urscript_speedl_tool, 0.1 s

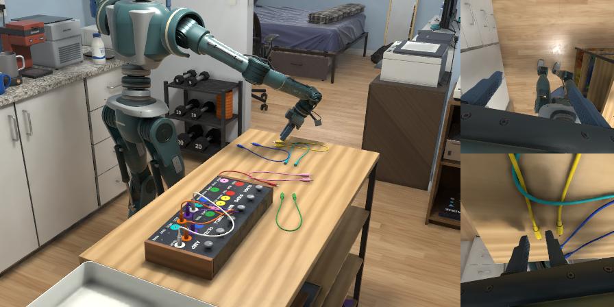R 226 787 1948, -51 86 6, -10 1 -99, 27. L -332 348 2464, 0 100 0, 74 0 -67, 110. Base. Camera 1621, 0 41 91, 100 -1 0

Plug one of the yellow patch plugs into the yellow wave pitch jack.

speedl(in_tool([0.016, 0.002, 0.058, 0.00, 0.00, 0.00]), a=5) # right
rq_move(192) # right
speedl(in_tool([0.000, 0.000, 0.000, 0.00, 0.00, 0.00]), a=5) # left
rq_move(0) # left
set_base([0.000, 0.000, 0.00])
